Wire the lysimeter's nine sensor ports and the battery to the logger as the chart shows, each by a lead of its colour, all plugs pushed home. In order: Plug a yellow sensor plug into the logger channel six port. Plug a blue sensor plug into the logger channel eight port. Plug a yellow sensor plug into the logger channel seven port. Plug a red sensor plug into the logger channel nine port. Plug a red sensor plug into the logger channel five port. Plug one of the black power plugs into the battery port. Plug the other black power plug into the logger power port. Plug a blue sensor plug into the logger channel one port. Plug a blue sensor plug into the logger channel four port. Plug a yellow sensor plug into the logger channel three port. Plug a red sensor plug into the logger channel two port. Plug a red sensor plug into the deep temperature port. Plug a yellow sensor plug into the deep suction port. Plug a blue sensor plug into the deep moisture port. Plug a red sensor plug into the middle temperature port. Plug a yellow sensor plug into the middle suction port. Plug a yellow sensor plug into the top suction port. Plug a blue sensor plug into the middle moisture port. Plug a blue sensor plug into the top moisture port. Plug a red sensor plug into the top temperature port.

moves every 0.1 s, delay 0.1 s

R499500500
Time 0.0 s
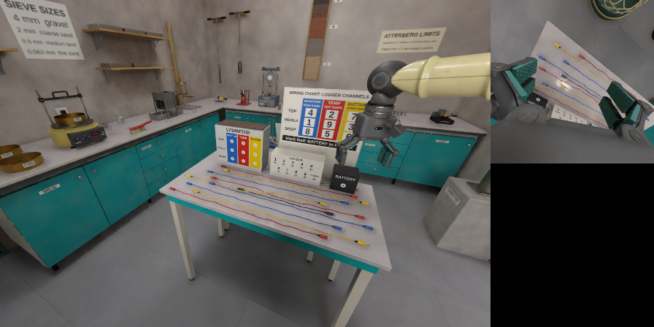C528 R590565376500600501401499510112e648501271

B501500502
B502500509
B504500518
B507500526
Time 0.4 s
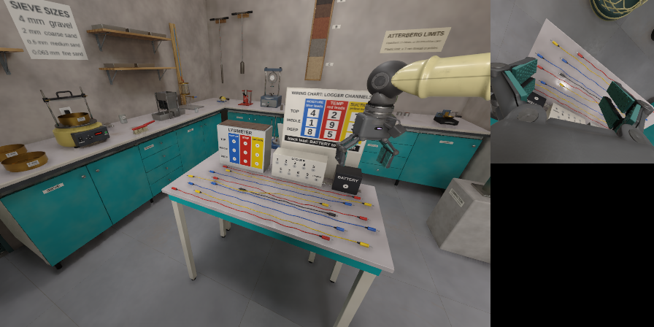C528 R590565376499600501401499510112e649501270

B509500534
R498500501 B511500543
B513501550
B515501557
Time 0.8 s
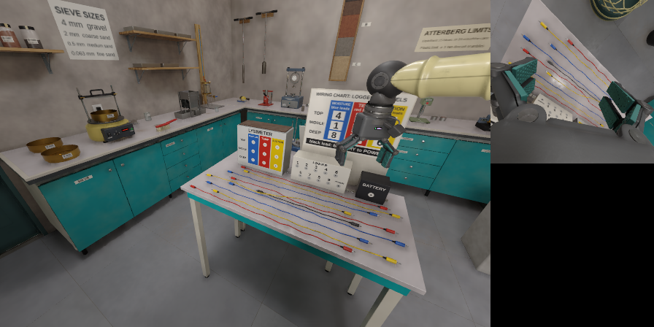C528 R589565376499600501401499510112e649501268

B517501563
R499500501 B519501568
B520501573
R498500501 B520501577
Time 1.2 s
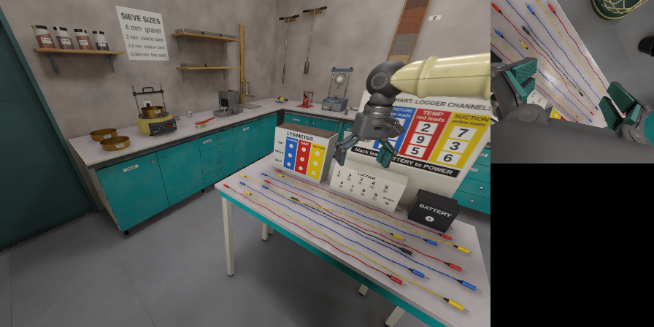C528 R589565376499600501401499510112e649500266

R498499500 B521502580
B522502582
B522502581
R499500500 B522502581
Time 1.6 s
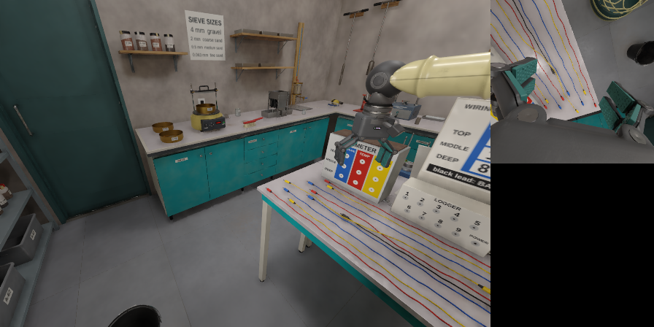C528 R589565376499600500401499510112e649500265

B522502580
B521502578
B520502575
B519502571
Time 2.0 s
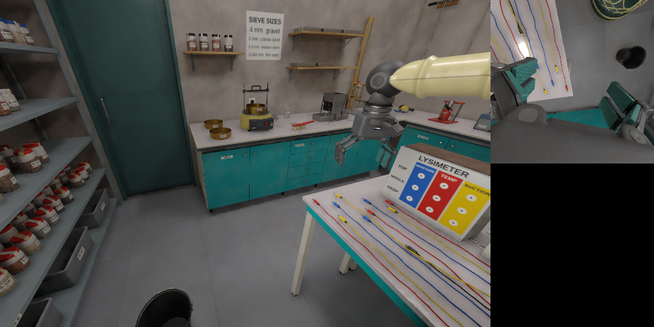C528 R589565376500600500401499510112e649500266

B518501566
B516501560
R500499499 B514501555
B513501549
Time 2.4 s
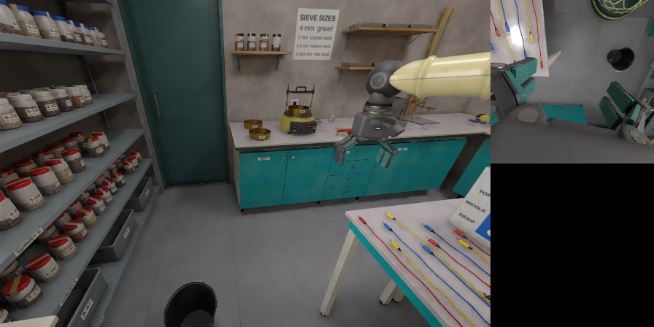C528 R589565376500600500401500510112e649500267

R500499499 B511501541
B509501533
R501499498 B506501524
B504501515
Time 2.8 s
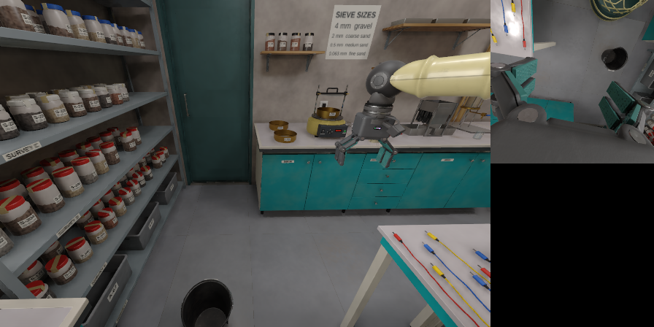C528 R589565376500600500401500510112e648500269

R501499497
B504501497
R500500499 B509500486
B516500473
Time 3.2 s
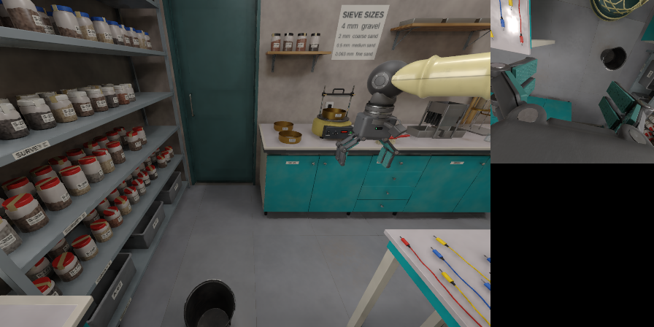C528 R590565375500600501401500510112e648501271

R501501501 B524500461
R502500500 B531499450
B537498439
R501500499 B541498432
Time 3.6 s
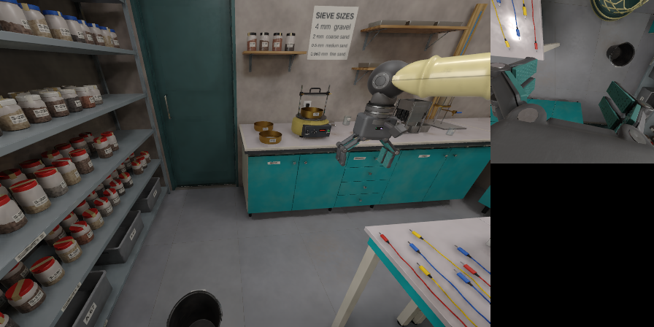C528 R590565375500600501401500510112e647500272

B545497427
R500500500 B549496422
B551496419
B552496419
